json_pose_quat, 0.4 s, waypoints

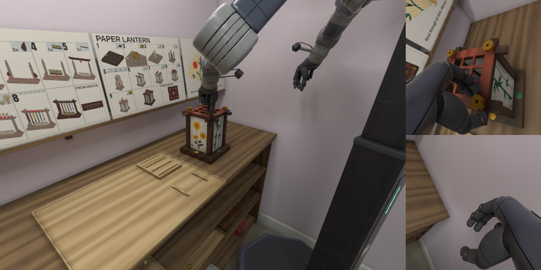R 303 -198 328, 0 0 -100, 83 -56 0, 34, tips 15 23 125, 24 71 126, 6 71 125, -10 40 67, -21 39 60. L 410 224 236, -1 0 -100, -85 52 1, 34, tips 15 -22 125, 24 -71 125, 7 -71 126, -10 -41 66, -22 -40 59. Base. Camera -255 693 498, 76 -49 -41, -53 -85 3
{"right": {"position": [0.303, -0.198, 0.328], "rotation": [0.002, 0.883, 0.469, 0.000], "gripper": 0.034, "thumb": [0.015, 0.023, 0.125], "index": [0.024, 0.071, 0.126], "middle": [0.006, 0.071, 0.125], "ring": [-0.010, 0.040, 0.067], "little": [-0.021, 0.039, 0.060]}, "left": {"position": [0.410, 0.224, 0.236], "rotation": [0.002, 0.488, -0.873, -0.002], "gripper": 0.034, "thumb": [0.015, -0.022, 0.125], "index": [0.024, -0.071, 0.125], "middle": [0.007, -0.071, 0.126], "ring": [-0.010, -0.041, 0.066], "little": [-0.022, -0.040, 0.059]}, "base": [0.000, 0.000, 0.000]}

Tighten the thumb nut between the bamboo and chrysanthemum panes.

{"right": {"ring": [-0.010, 0.041, 0.066]}, "left": {"position": [0.410, 0.223, 0.233], "ring": [-0.010, -0.040, 0.065]}, "base": [0.000, 0.000, -0.001]}
